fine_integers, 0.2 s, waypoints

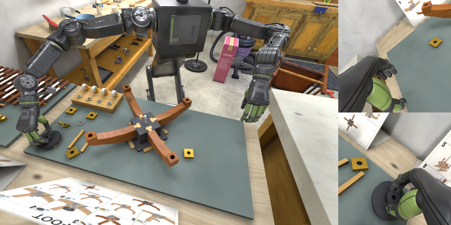R 417 -693 803, 8 17 -98, 95 -30 2, 27, tips 15 27 124, 24 67 125, 7 69 125, -10 40 63, -21 39 57. L 584 104 943, 1 1 -100, -86 51 0, 59, tips 15 -10 124, 21 -83 125, 4 -84 125, -12 -84 122, -27 -83 111. Base. Camera 923 -345 1385, -65 24 -72, 28 96 7
41749,-69252,80252,-24553,-17982,-2485,2653,1497,2678,12405,2374,6732,12518,667,6930,12513,-984,4018,6267,-2093,3944,5653,58439,10356,94294,-15443,27244,52,5881,1487,-972,12407,2079,-8320,12523,366,-8385,12546,-1203,-8422,12177,-2673,-8280,11088,0,0,0

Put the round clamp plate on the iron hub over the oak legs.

41919,-68410,83637,-24175,-18541,-2469,1119,1697,4678,11805,2274,5832,12218,567,5830,12113,-984,4018,5967,-2048,4018,5506,58457,10368,94293,-15447,27251,27,5891,1502,-943,12431,2077,-8369,12523,362,-8402,12549,-1200,-8439,12178,-2758,-8653,10893,10,-9,4
